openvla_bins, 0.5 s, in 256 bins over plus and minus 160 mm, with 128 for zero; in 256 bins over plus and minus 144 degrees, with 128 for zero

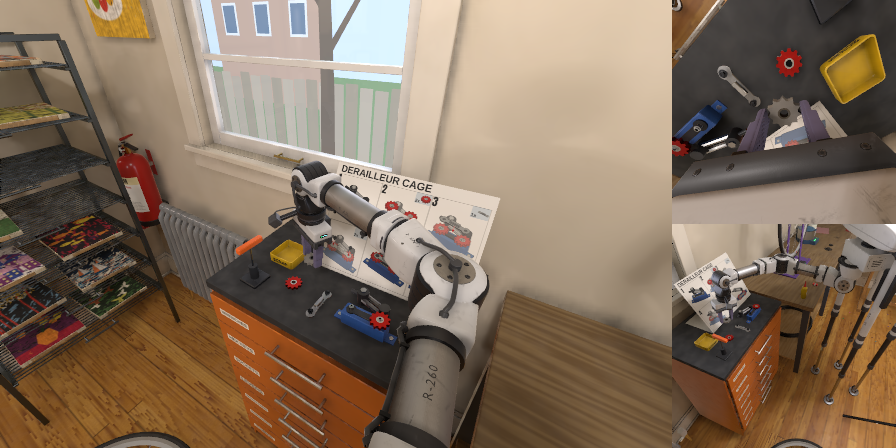R -61 82 789, -3 80 60, -54 -52 66, 44. Base. Head -8 33. Camera 595, 0 -84 -55

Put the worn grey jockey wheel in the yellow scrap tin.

81 98 183 130 140 138 79 128 128 128 128 128
